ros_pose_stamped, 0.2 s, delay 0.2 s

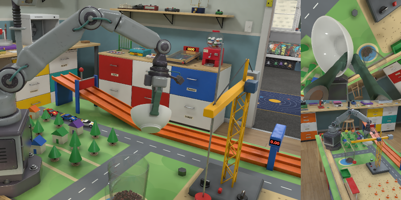R 490 -48 242, -11 -13 -99, -11 -98 14, 4. Camera 230 -928 578, 25 92 -31, 97 -25 5
pose: {position: {x: 0.4902, y: -0.0477, z: 0.2415}, orientation: {x: 0.995, y: -0.061, z: -0.049, w: 0.069}}
gripper: {position: 0.0039}

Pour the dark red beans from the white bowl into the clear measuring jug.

pose: {position: {x: 0.5171, y: -0.0006, z: 0.1917}, orientation: {x: 0.994, y: -0.072, z: -0.020, w: -0.085}}
gripper: {position: 0.0000}
